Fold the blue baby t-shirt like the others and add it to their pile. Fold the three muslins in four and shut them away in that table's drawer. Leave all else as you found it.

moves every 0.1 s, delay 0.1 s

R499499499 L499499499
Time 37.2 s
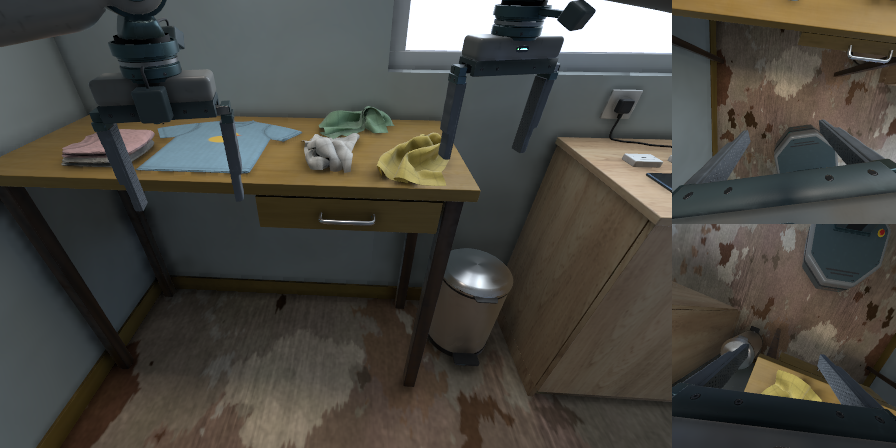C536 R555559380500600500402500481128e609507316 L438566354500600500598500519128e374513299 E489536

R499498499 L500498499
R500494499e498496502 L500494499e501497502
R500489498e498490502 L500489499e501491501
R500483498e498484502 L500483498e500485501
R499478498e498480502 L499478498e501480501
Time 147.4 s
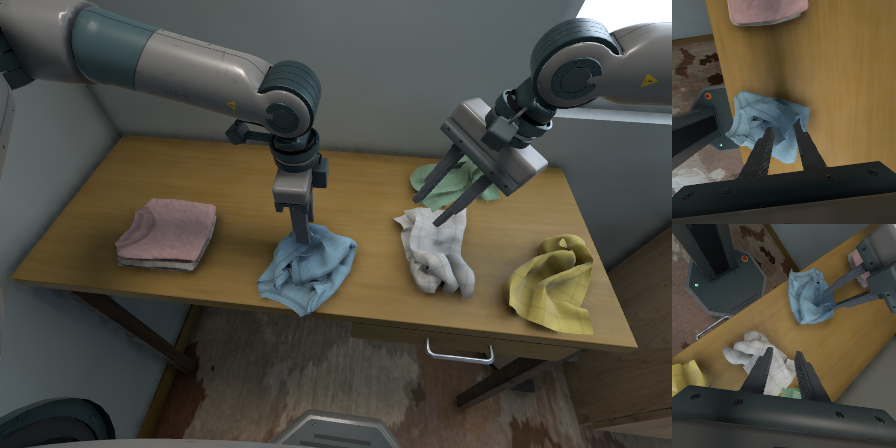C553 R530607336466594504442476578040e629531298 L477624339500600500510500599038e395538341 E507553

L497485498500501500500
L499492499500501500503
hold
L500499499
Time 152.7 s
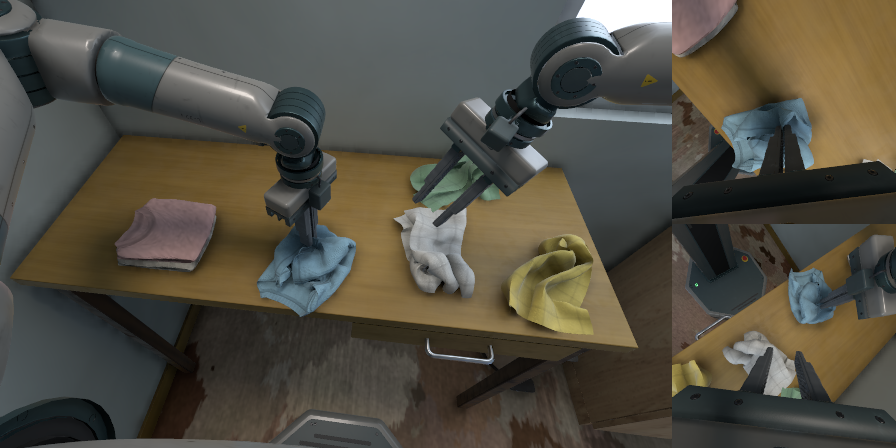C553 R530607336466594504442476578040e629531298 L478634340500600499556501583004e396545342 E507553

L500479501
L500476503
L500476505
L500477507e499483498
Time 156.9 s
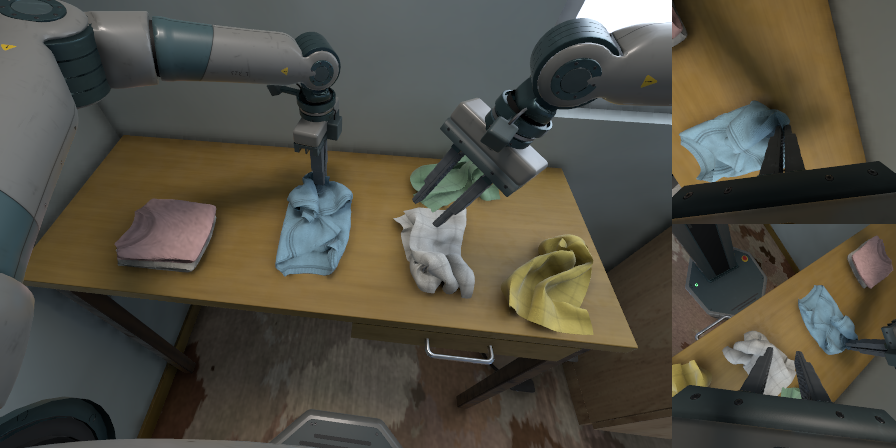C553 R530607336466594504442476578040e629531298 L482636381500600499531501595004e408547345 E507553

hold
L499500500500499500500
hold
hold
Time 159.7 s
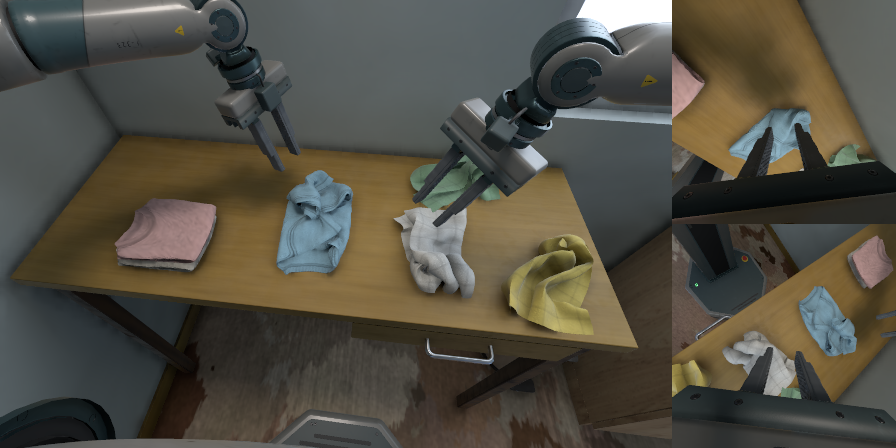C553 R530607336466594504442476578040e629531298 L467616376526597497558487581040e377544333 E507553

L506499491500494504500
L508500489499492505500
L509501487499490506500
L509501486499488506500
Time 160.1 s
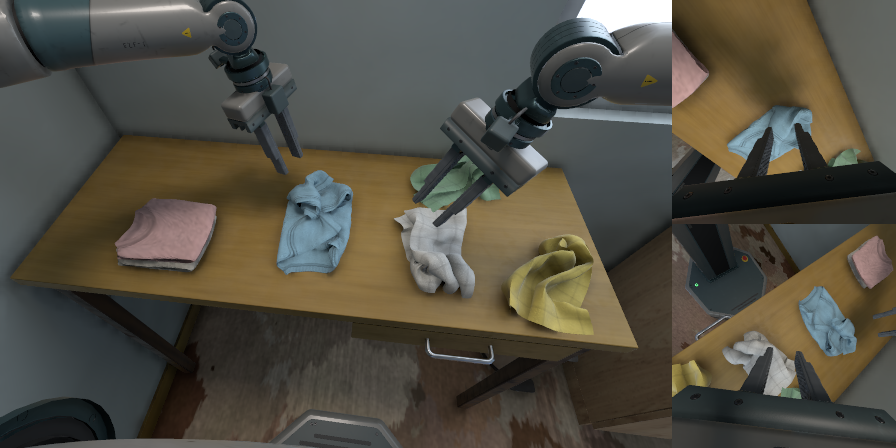C553 R530607336466594504442476578040e629531298 L469616374522598498552490585040e379543334 E507553

L509502487499487507500
L508503487499487507500
L508504488499488507500
L508505488499488507500
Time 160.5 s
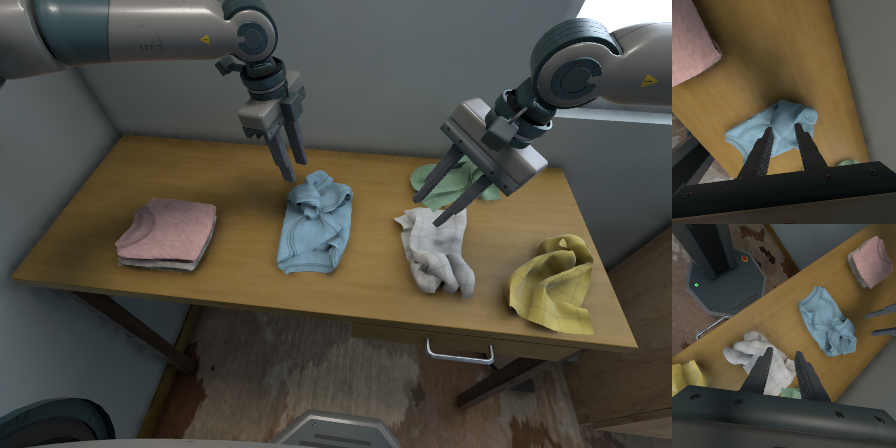C553 R530607336466594504442476578040e629531298 L472617369514599500539495592040e384540336 E507553

L508506489500488507500
L507507490500488507500
L506507490499488506500
L506509490499488506500
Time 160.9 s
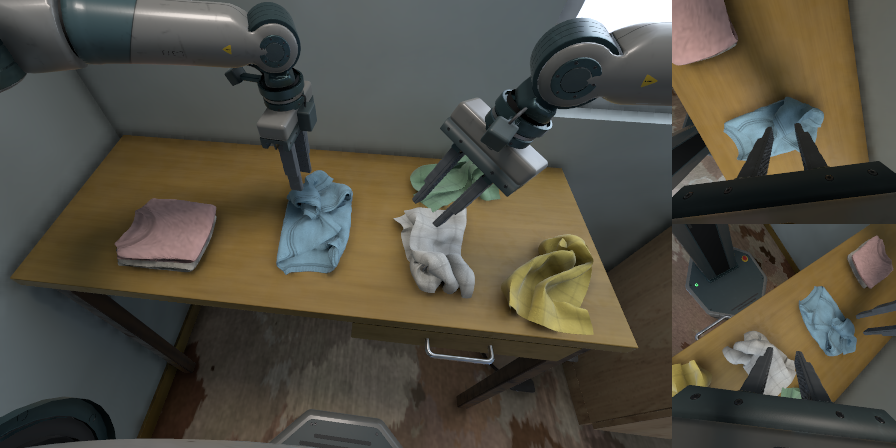C553 R530607336466594504442476578040e629531298 L474619366505600500526498597040e390539339 E507553

L506516491499489505500e517502507
L505524492500491503500
L504530494500494502500
L501533496
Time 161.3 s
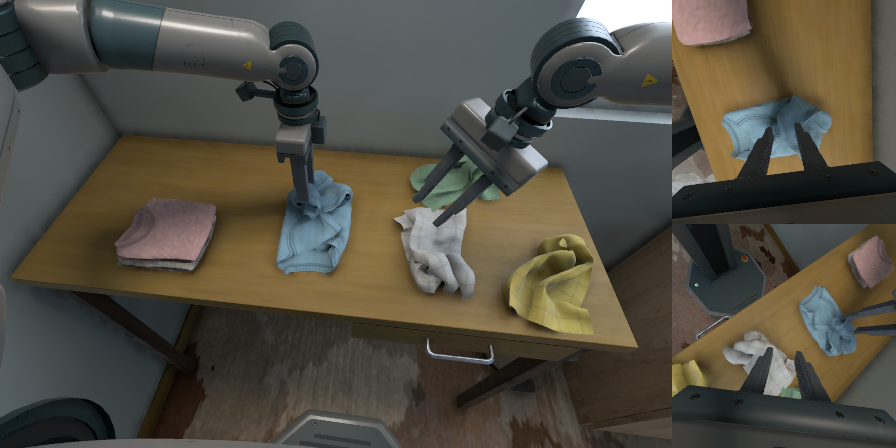C553 R530607336466594504442476578040e629531298 L476625363500600500513500599040e395539341 E507553

L500529497
L500523498
L500514499
hold
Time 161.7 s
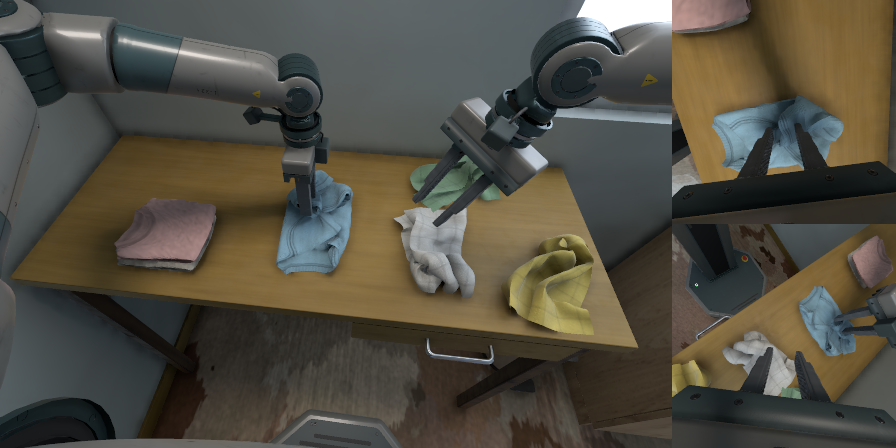C553 R530607336466594504442476578040e629531298 L477635363499600499512501599040e397545342 E507553

hold
hold
hold
L499499499500499500490
hold
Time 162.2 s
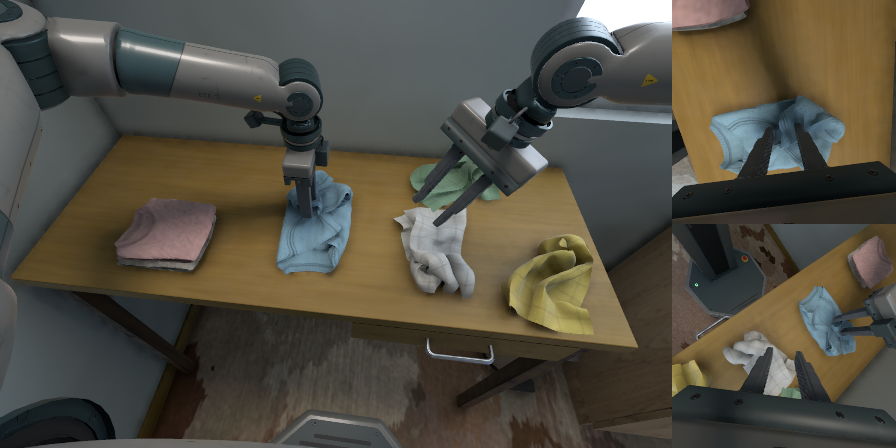C553 R530607336466594504442476578040e629531298 L477636363499600500512500599040e398546342 E507553

hold
hold
L500499499500500500490
L500499499500500500490
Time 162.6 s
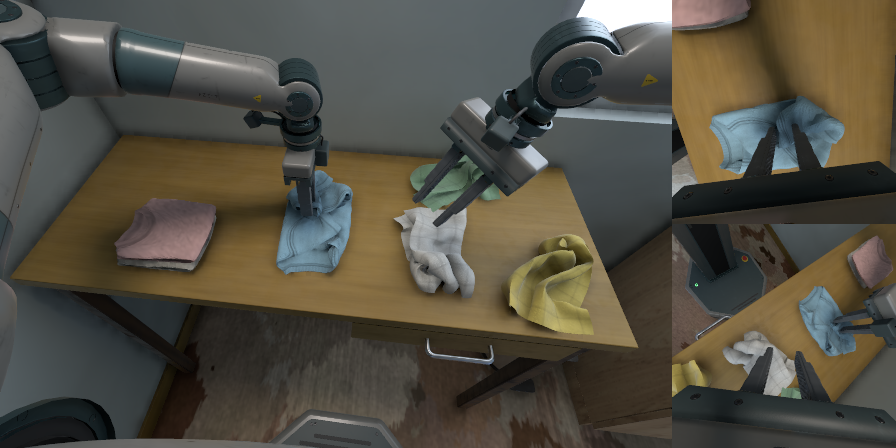C553 R530607336466594504442476578040e629531298 L477636363499600500511501599030e397546342 E507553

hold
hold
L499499499500500499490
L499499499500500499490
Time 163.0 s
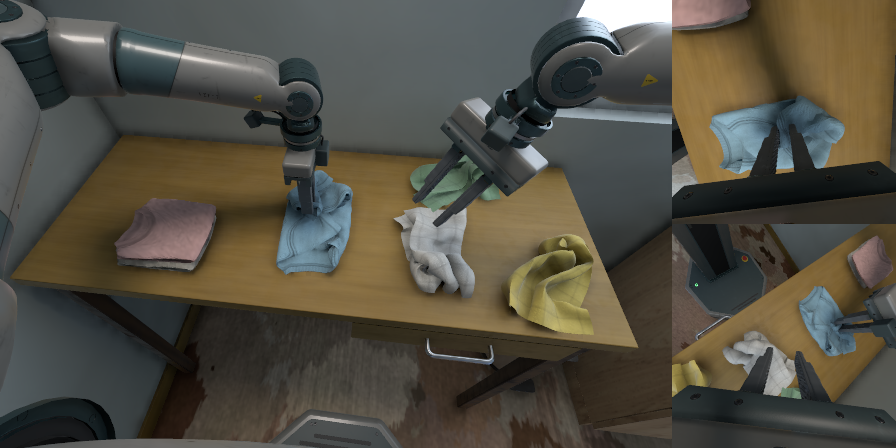C553 R530607336466594504442476578040e629531298 L477636363499600499511501599010e398546342 E507553

L499499499500500500503
hold
L500499499501500500494
L500499499501500500494
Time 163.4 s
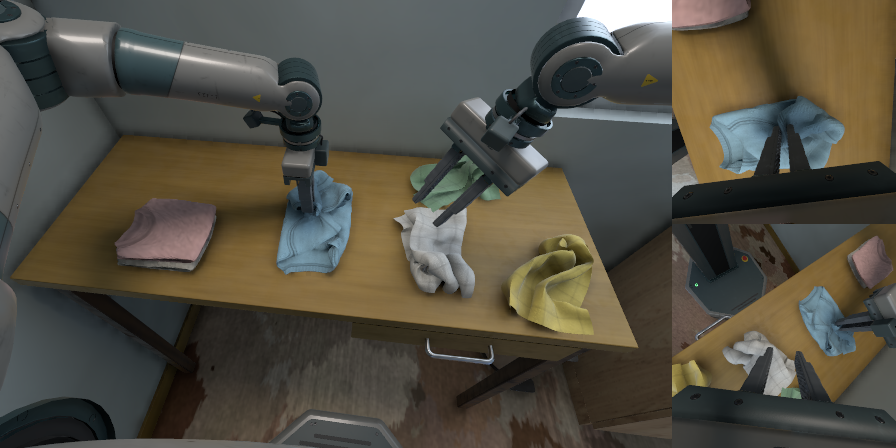C553 R530607336466594504442476578040e629531298 L477636363500600499511501599013e397546342 E507553

hold
L500499499500500500495
hold
hold
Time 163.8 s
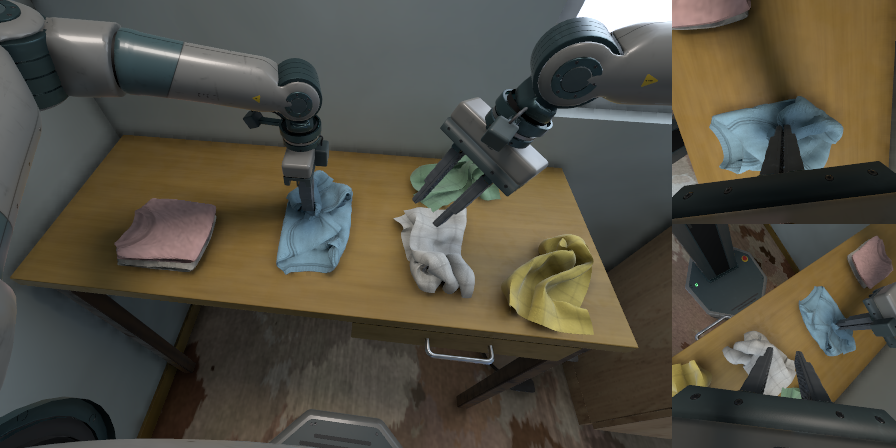C553 R530607336466594504442476578040e629531298 L477636363500600500511500599003e397546342 E507553

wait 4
L499495500500499500500
L498489502500498500500
L496482504500496500500
L495478505500494500500
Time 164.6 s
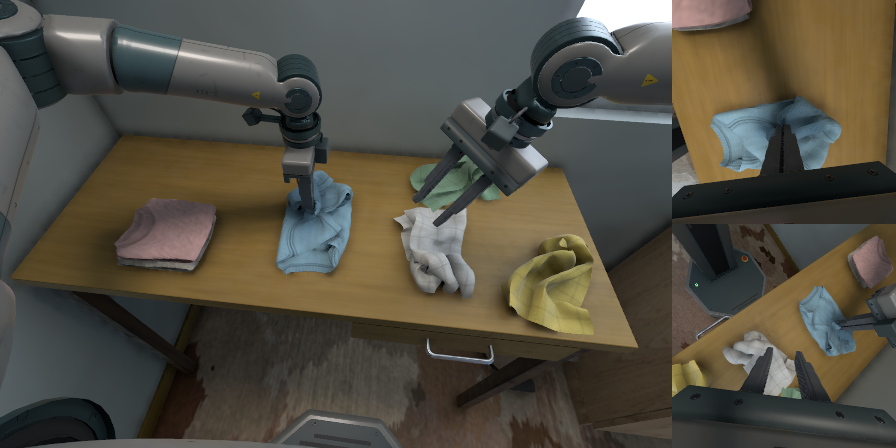C553 R530607336466594504442476578040e629531298 L476634363500600500510500600003e397545342 E507553

L494478506500492500500
L494480506500491500500
L494483506500491500500
L493485506500491500500
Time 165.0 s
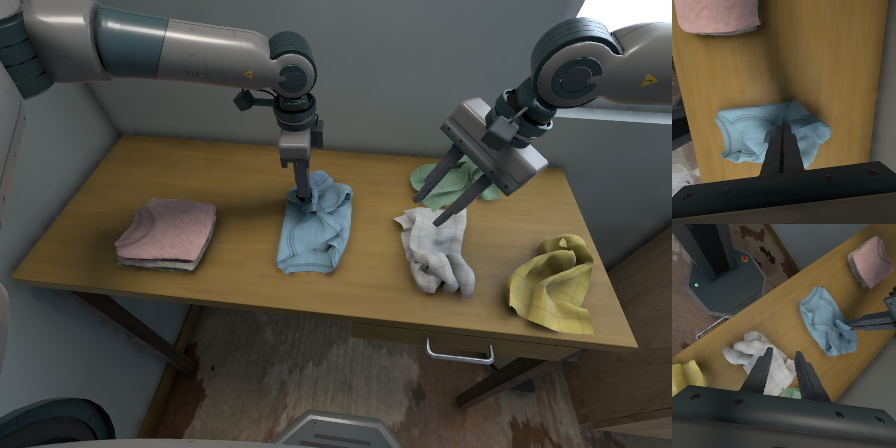C553 R530607336466594504442476578040e629531298 L475627366500600500500500600003e395542341 E507553

L493486507500490500500
L492487506500490500500
L492489506500490500500e497492498
L492490506500490500500
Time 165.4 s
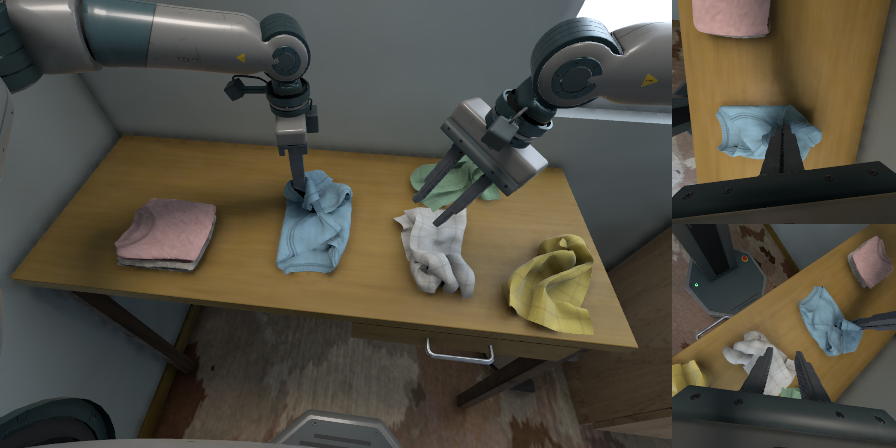C553 R530607336466594504442476578040e629531298 L472623368500600500489500599003e394539340 E507553

L493491506500490500500
L493492506500490500500
L492494506500491500500
L492495505500491500500
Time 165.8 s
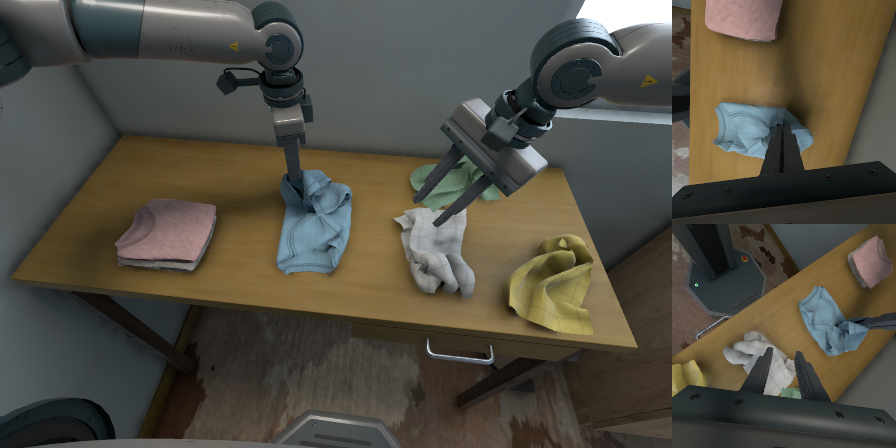C553 R530607336466594504442476578040e629531298 L470620370500600499477501597003e392537340 E507553

L493496504500492500500
L494497503501494501500
hold
hold
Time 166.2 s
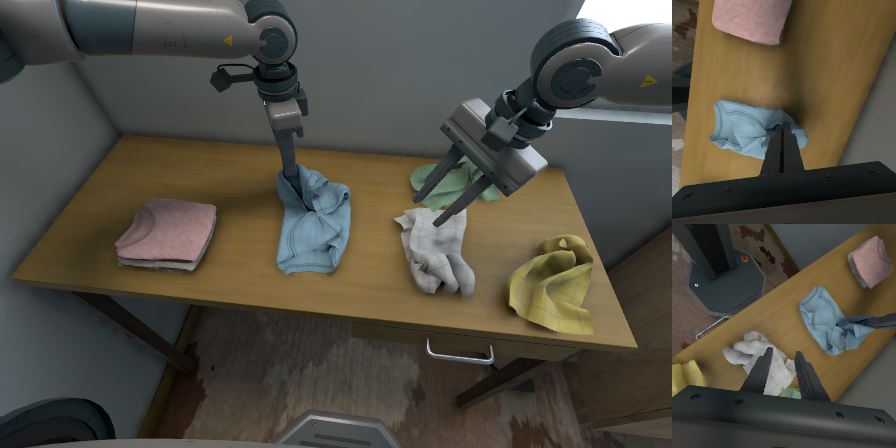C553 R530607336466594504442476578040e629531298 L468619372500600500469500595003e391537339 E507553

L500499499500499500500
hold
hold
hold
R494499502500501499500 L498499501500499498500
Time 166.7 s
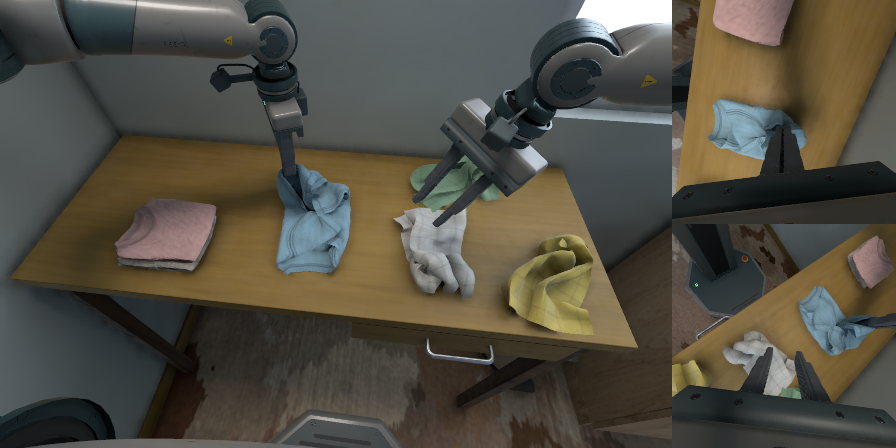C553 R530607336466594504442476578040e629531298 L468619372500600500468500595003e391536339 E507553

R488500504500501498500 L495500502499497496500
R479501508500501497500 L492500505498494493500
R473502511499501496497 L490501506498491491500
R468503513499502495500e463493531 L489501508497490490500
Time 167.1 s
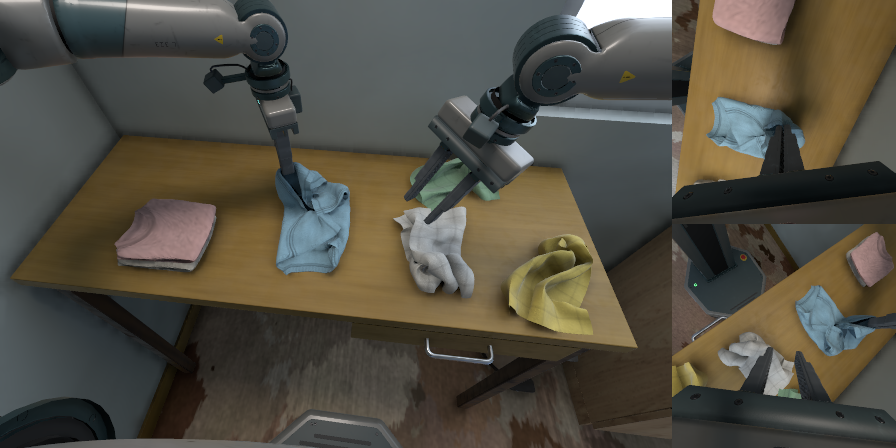C553 R525608338468595504442477578040e625530302 L466620374505600498464503593003e388538338 E507553

R467504514499502495500e459491531 L489502508497489489500
R468506514499502495500 L489502508497489489500
R469507514499502495500 L490503507498489488500
R470509514499502495500 L491503508498489488500
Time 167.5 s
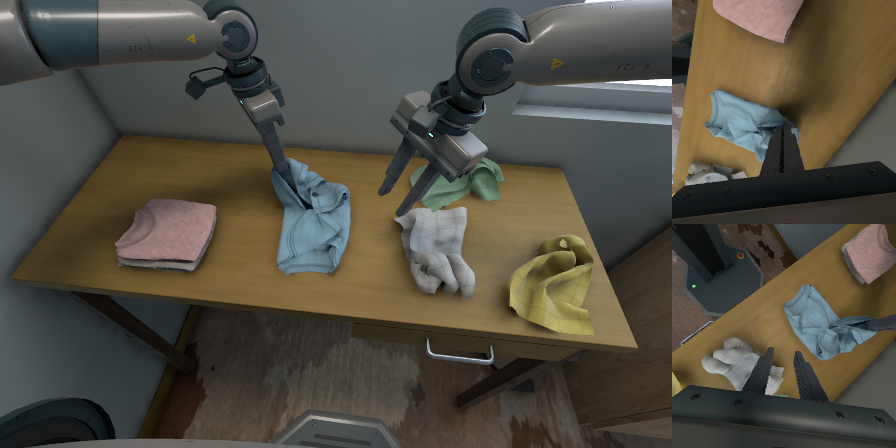C553 R515609343474597503442483580037e612528312 L463621376518598496453512588003e380542334 E507553

R470509514500503495500 L491503509497489488500
R471511514500504494500 L491504508496489489500
R472513515499505494500 L492504508496489490500
R473516515499505494500 L492506508495489490500
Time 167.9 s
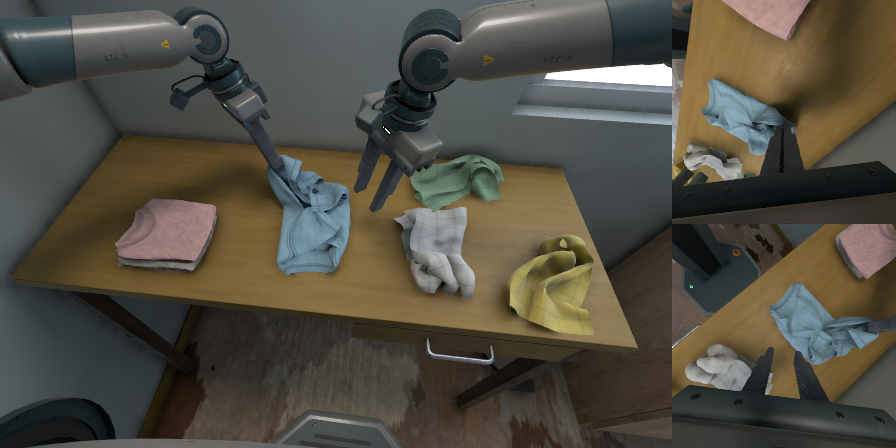C553 R505613348481598502444488582037e598527320 L459622380531595496445522580003e373547330 E507553

R474518515499506495500 L493507508495489490500
R476520514499506495500e458508516 L494508508494490490500
R478520513500505495500 L495507507495490490500
R483518510500504496500 L496507506496491492500
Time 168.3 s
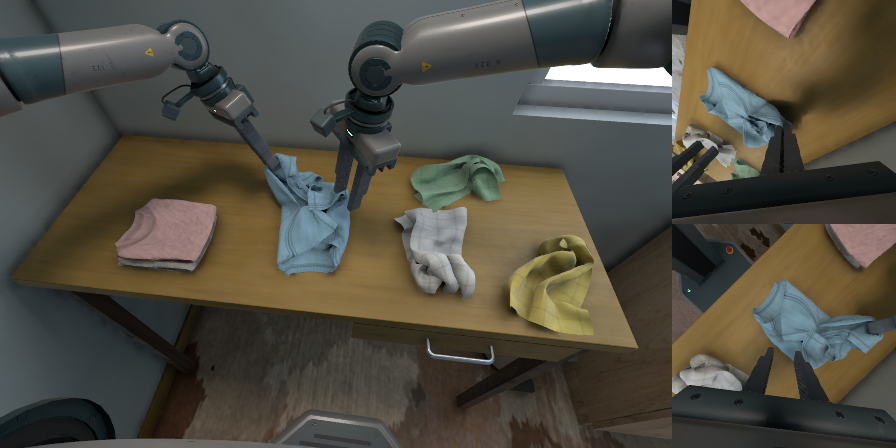C553 R496620354488599501449493586037e584530327 L457625383543590494439534571003e369552327 E507553

R487514508500503497500 L497505504497493494500
R493509505
hold
hold
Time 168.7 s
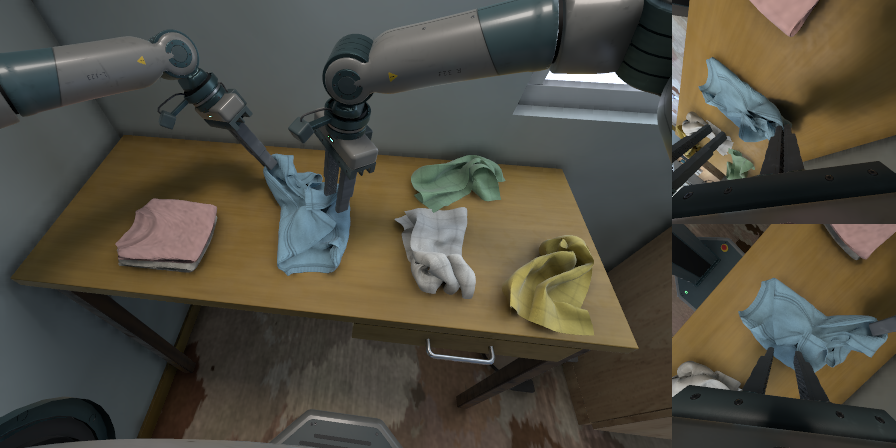C553 R491625357492600501452495588037e575532329 L456627384549587494436541565003e367555325 E507553

hold
hold
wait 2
L501499499
R502498498 L502499499
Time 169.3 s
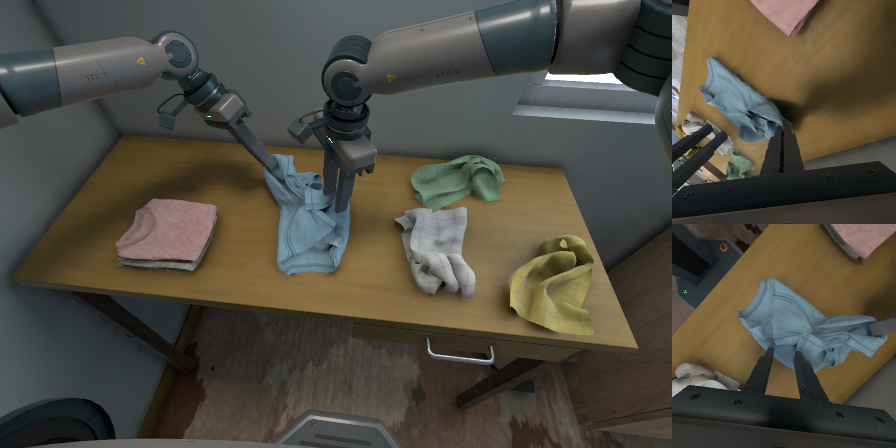C553 R491625357491600501452495588037e574532330 L456627384549587494436541565003e366555325 E507553

hold
hold
R501499499
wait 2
R496500502500503500500
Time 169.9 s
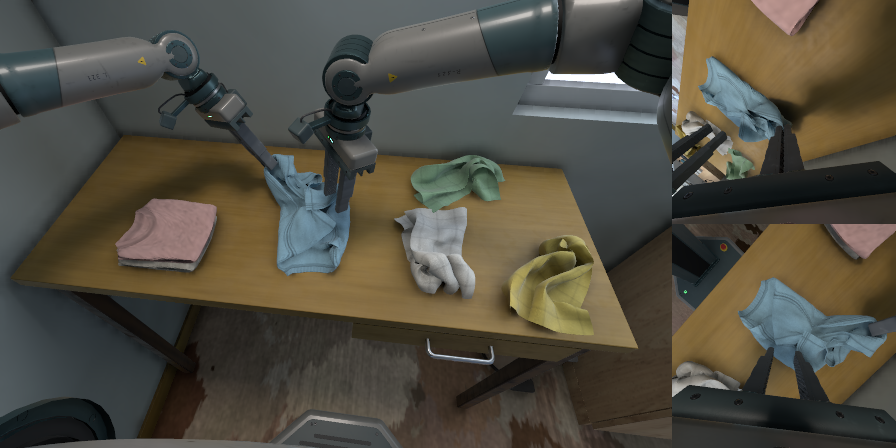C553 R491625357491600501452495588037e574532330 L456627384549587494436541565003e367555325 E507553

R491501505500507500500
R487504508499510500500
R485507509499512500500
R486511509499513500500
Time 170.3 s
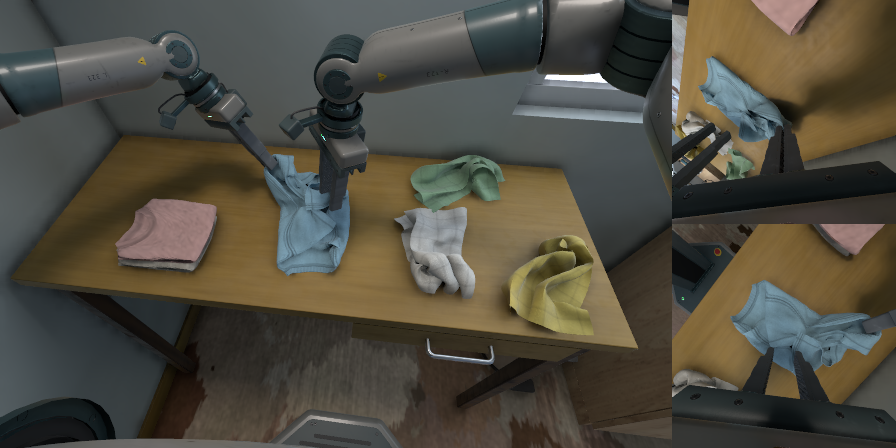C553 R488626359492600501459496591037e571533330 L456627384549587494436541565003e367555325 E507553

R487513508499513500500
R490517506500513501500
R492521505500511501500
R496525503500508500500
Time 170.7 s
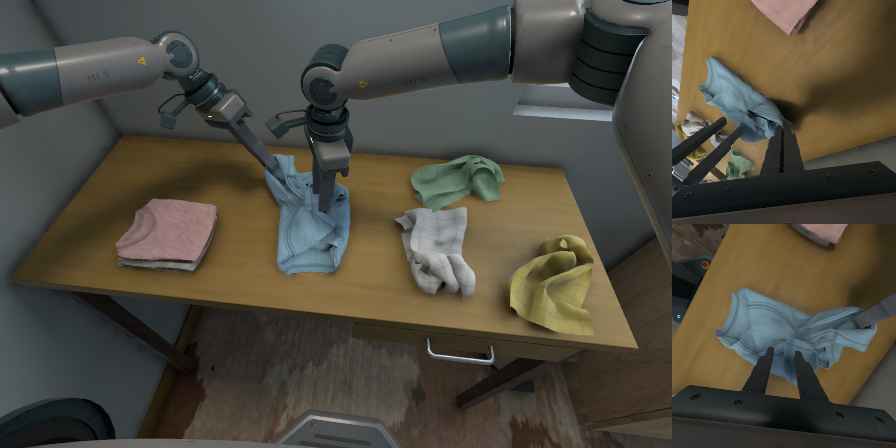C553 R484631362492600501474497596037e565536332 L456627384549587494436541565003e367555325 E507553

R498525502500506500500
R499518500
hold
R501501499500500500497
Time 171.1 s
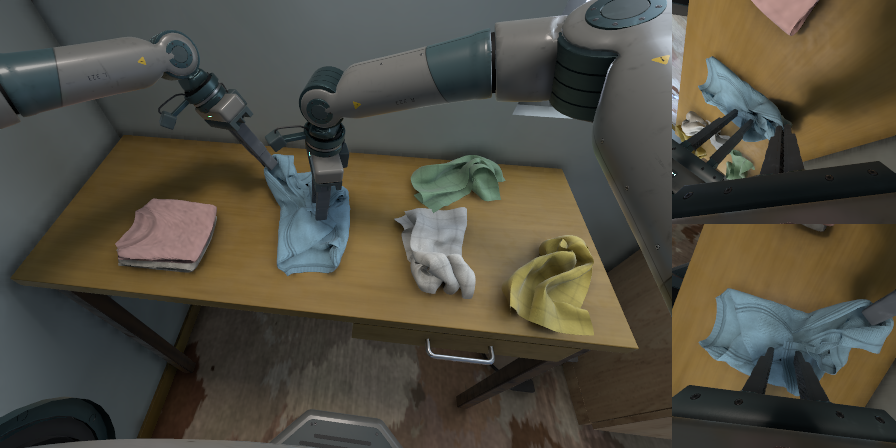C553 R482639363492600501480498598037e563542333 L456627384549587494436541565003e367555325 E507553

hold
R501499499
hold
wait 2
R501499499501500500490
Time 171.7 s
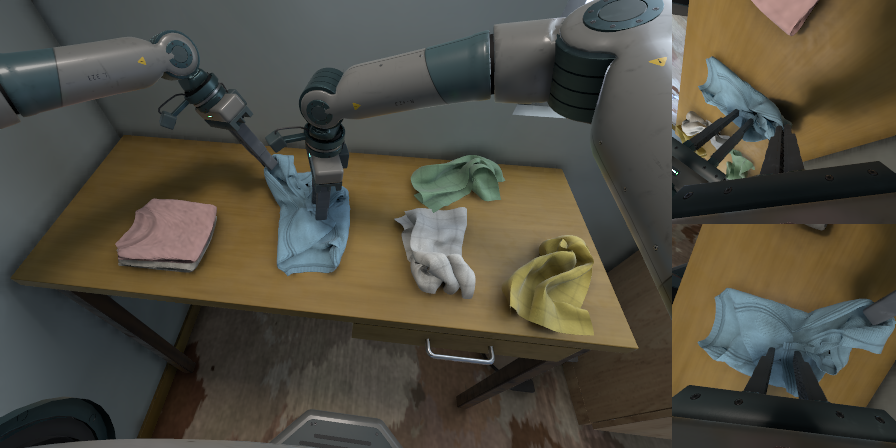C553 R483639363492600501480498598034e563542333 L456627384549587494436541565003e367555325 E507553

R501499499501500500490
hold
R501499499500500500504
R501499499500500500494
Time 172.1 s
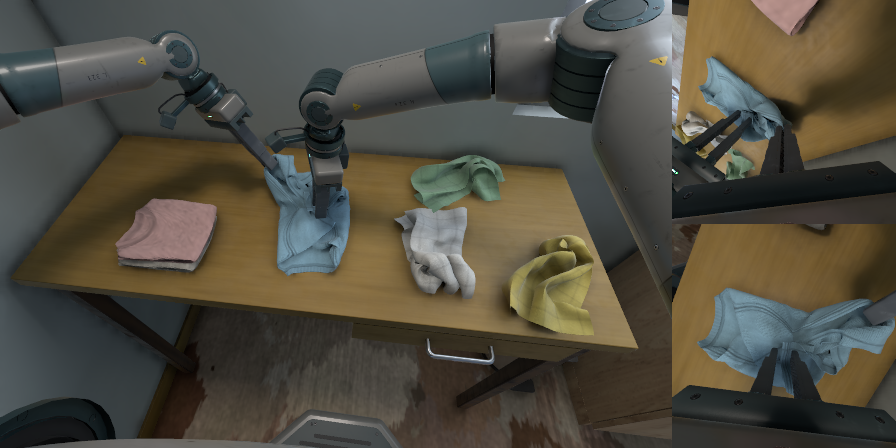C553 R483639363492600501480497598028e563542333 L456627384549587494436541565003e367555325 E507553

R501499499500500500490
hold
hold
R500499498500500501491
R500499498500500501491
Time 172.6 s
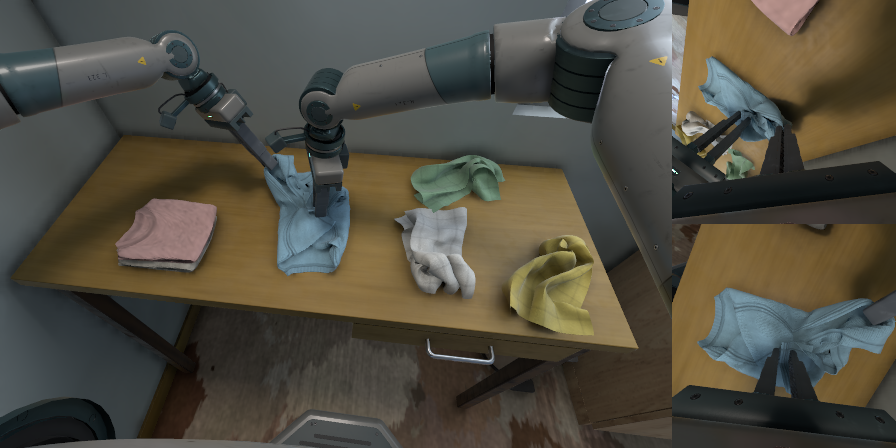C553 R483639363492600501480497598018e563542333 L456627384549587494436541565003e367555325 E507553

R501499499500500500503
hold
R501499499500500500494
R501499499500500500494
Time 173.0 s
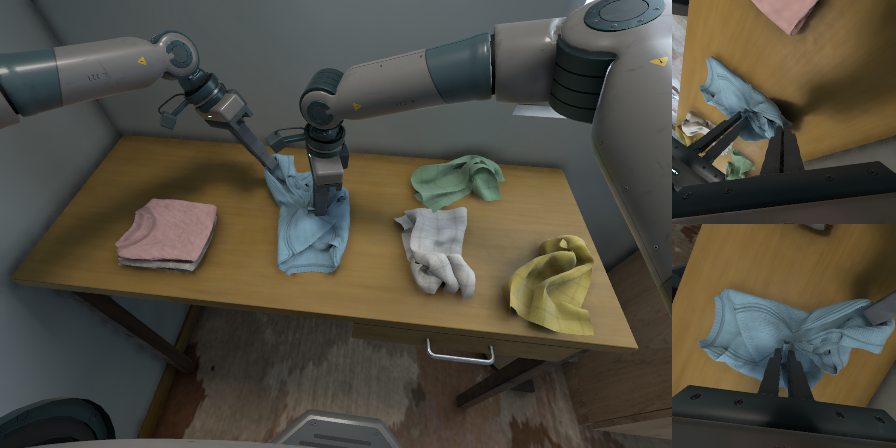C553 R483639363492600501480497598012e563542333 L456627384549587494436541565003e367555325 E507553

hold
hold
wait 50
R502493500500502501500
R503487501500504502500
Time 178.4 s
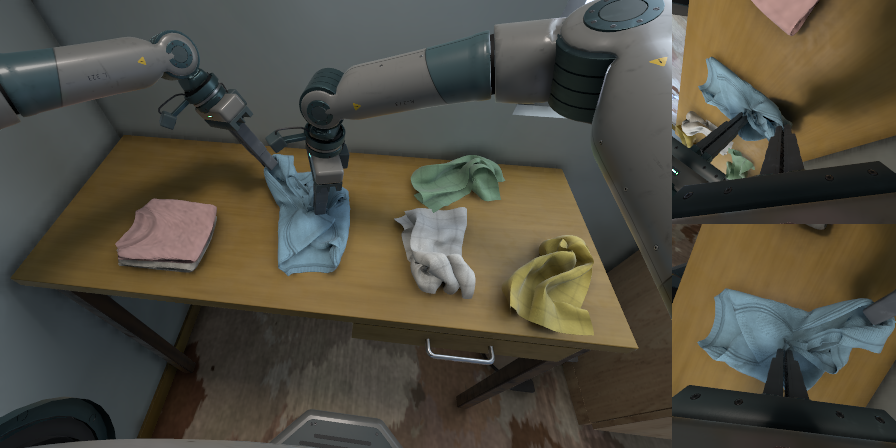C553 R483639363492600501480498598004e563542333 L456627384549587494436541565003e367555325 E507553

R505479502500507504500
R506476503500509505500
R507477503499510505500e514489497
R508481504499511504500
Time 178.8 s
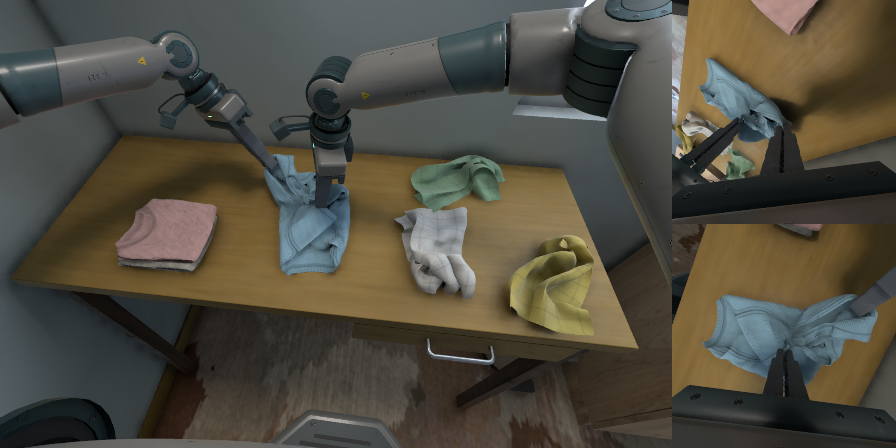C553 R484634364488599502487497599004e567539332 L456627384549587494436541565003e367555325 E507553

R508484505498511503500
R508486505498512502500
R508488504498512502500
R508489504498512502500
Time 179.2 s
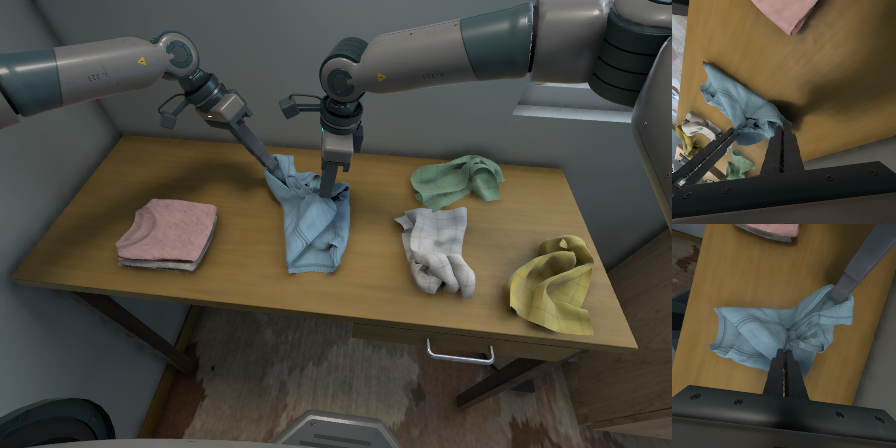C553 R486628366485599501500499600004e571536331 L456627384549587494436541565003e367555325 E507553

R509490504498512503500
R509491504499512503500
R509493504499512503500
R508495504499511502500
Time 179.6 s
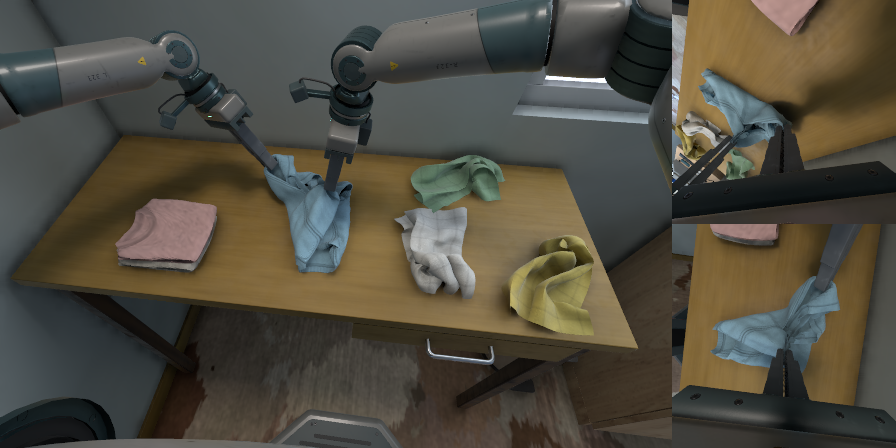C553 R489625367482598502515501599004e575535330 L456627384549587494436541565003e367555325 E507553

R507496503498509502500
R506497502499507501500
R504498501499505501500
hold
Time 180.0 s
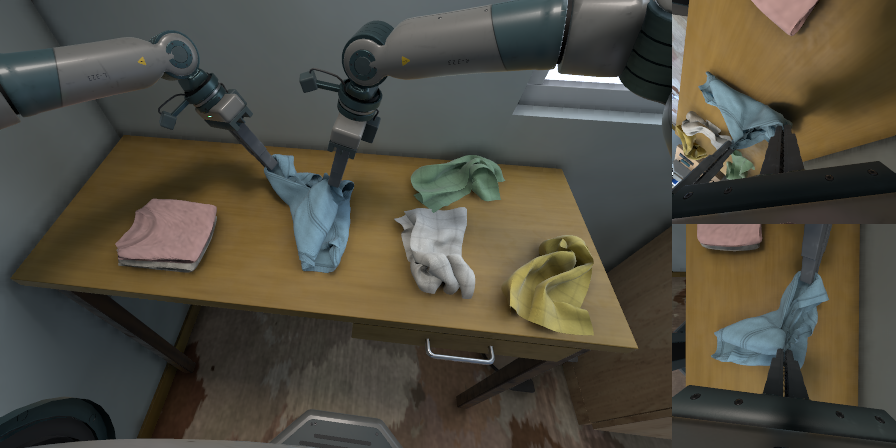C553 R491624369480598502526503597004e577534329 L456627384549587494436541565003e367555325 E507553

hold
hold
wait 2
R508501504499507501500
R516502509498514502500
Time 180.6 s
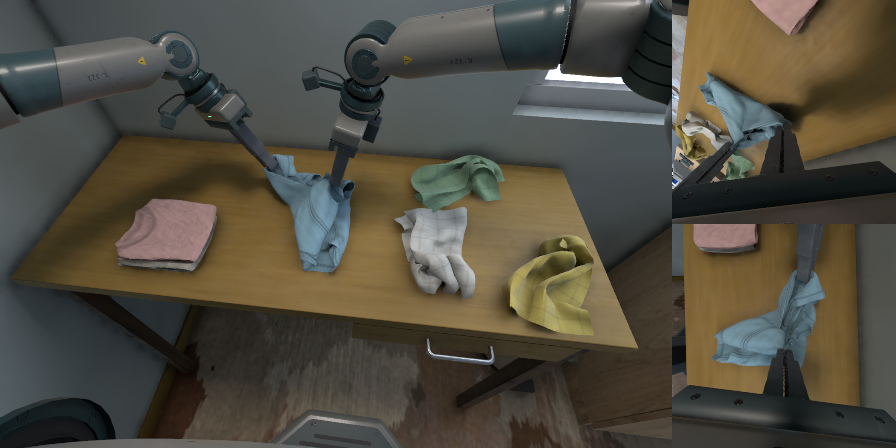C553 R491624369480598502528504596004e578534329 L456627384549587494436541565003e367555325 E507553

R522502513496519503500
R522502514496520504526
R516501509497514503500
hold
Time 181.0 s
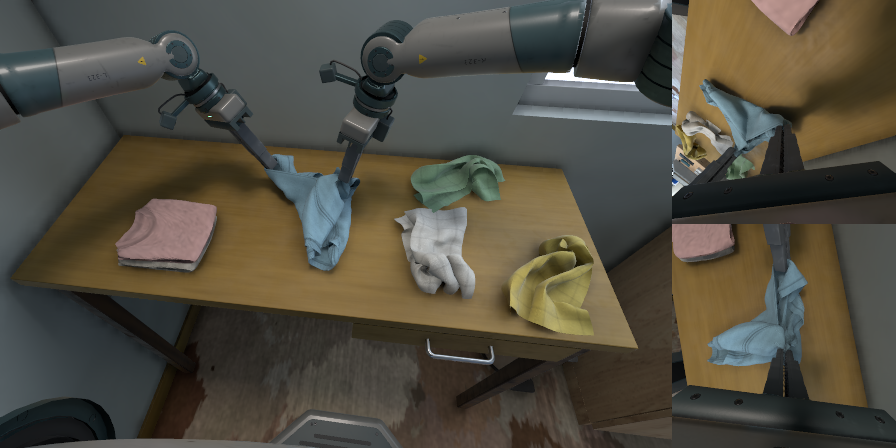C553 R497624373477597502545508589012e583536328 L456627384549587494436541565003e366555325 E507553

hold
R501499499500501500500
hold
R502497499500500500504
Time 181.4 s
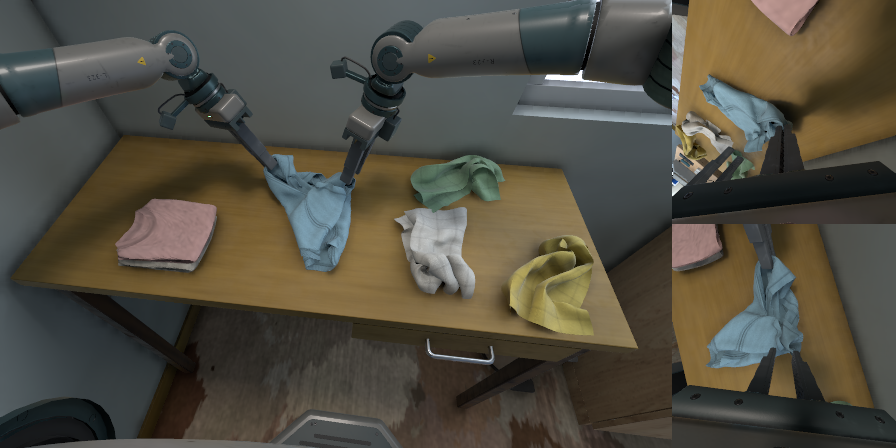C553 R499625375476597503551510586030e584536327 L456627384549587494436541565003e366555325 E507553

R506486499501497501500
R510474498502494502504
R515468497503491503500
R519469495504488503500
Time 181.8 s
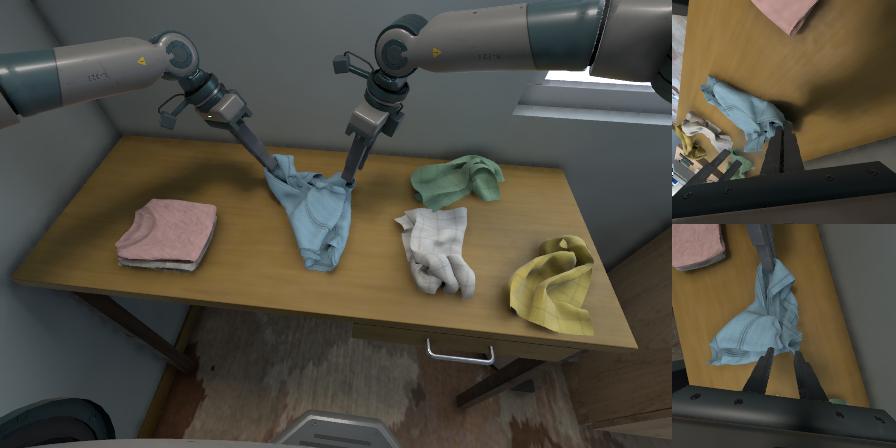C553 R501621375475597503548510587037e587535326 L456627384549587494436541565003e367555325 E507553

R521475493505485503500e526493488
R521482491506483503500e526497488
R521487489506482503500e526501488
R520490487506483503503
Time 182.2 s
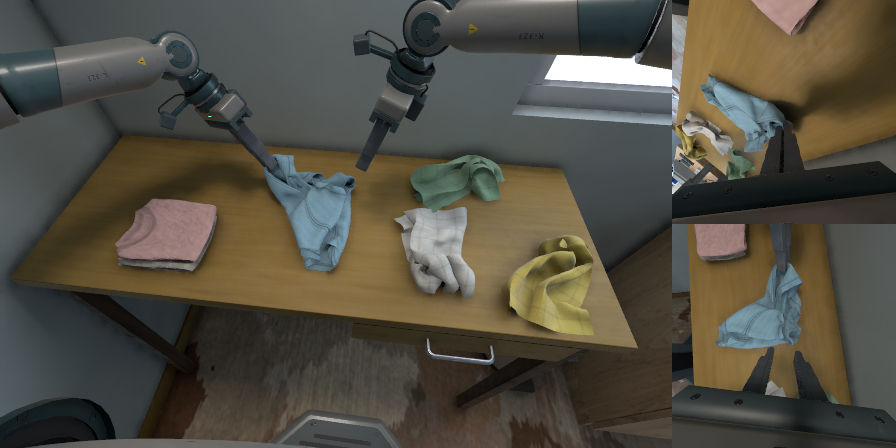C553 R507612373471596504533506594037e595531322 L456627384549587494436541565003e366555325 E507553

R518493486505485503500
R514496487504487503500
R509498491
R505499495501496501500
